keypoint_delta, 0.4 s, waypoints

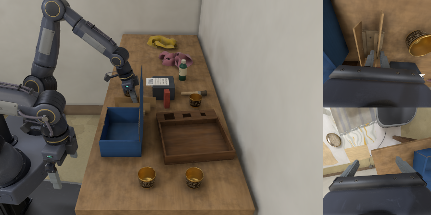R -271 621 552, 0 100 0, 11 0 99, 110. L -112 720 1076, 26 97 1, -2 0 100, 17. Base. Camera 772, 1 58 81, 100 -2 0

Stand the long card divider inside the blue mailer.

L501503500500499483499499517 B500500500
